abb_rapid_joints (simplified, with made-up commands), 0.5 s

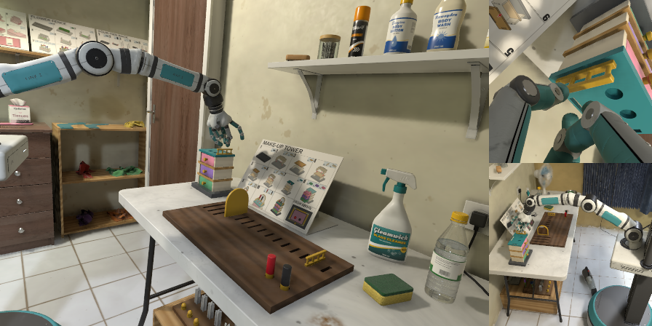R joints -5 56 45 8 55 -99, 880 96 979, 40 15 -90, -20 98 7, 22, tips 0 -16 146, -20 7 93, 12 16 146, -12 16 147, -76 -25 147. Torso joints 611. Base. Camera 359 -1027 1153, 48 85 -20, 88 -47 10
MoveAbsJ [-4.6,55.7,45.0,8.2,54.7,-99.1], v10, fine, tool0;
g_MoveTo 21.6;
Set_thumb [0.0,-16.2,146.3];
Set_index [-19.9,6.8,92.9];
Set_middle [11.8,16.0,146.4];
Set_ring [-11.9,16.5,147.0];
Set_little [-75.6,-24.8,146.6];
Set_torso [611.3];
Set_base [0.0,0.0,0.0];

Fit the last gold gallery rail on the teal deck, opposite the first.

MoveAbsJ [-4.5,54.3,45.4,8.4,54.8,-99.2], v40, fine, tool0;
g_MoveTo 22.3;
Set_thumb [0.0,-16.3,146.3];
Set_index [-20.0,6.8,93.5];
Set_middle [12.0,16.0,146.4];
Set_ring [-11.9,16.7,147.0];
Set_little [-74.9,-24.0,146.7];
